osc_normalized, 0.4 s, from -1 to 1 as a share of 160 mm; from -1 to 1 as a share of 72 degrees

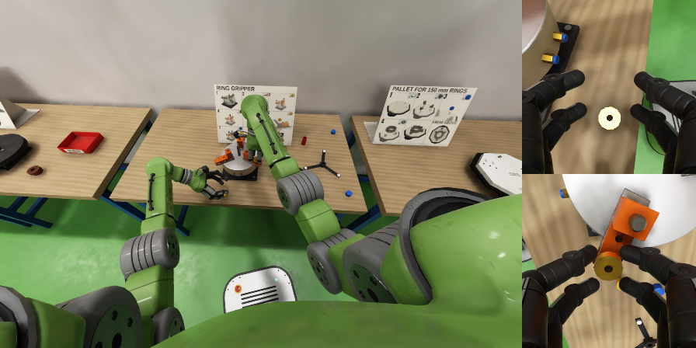R 589 -98 141, 0 0 -100, 94 -34 0, 19, tips 19 -18 147, 18 18 146, -18 18 146, -18 -18 146. L 510 71 72, -6 -75 -66, -100 8 0, 46, tips 18 31 147, 18 -31 147, -18 -31 147, -18 31 147. Base. Camera 104 -14 742, 55 -12 -83, -21 -98 0

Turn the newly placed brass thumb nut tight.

[-0.006, -0.007, 0.002, 0.002, 0.003, 0.668, 0.70, 0.000, 0.000, 0.000, 0.000, 0.000, 0.000, 0.000, 0.000, 0.000, 0.000, 0.000, 0.000, -0.001, -0.002, 0.001, 0.000, 0.000, 0.000, 0.27, 0.000, 0.000, 0.000, 0.000, 0.000, 0.000, 0.000, 0.000, 0.000, 0.000, 0.000, 0.000, 0.000, 0.000, 0.000]
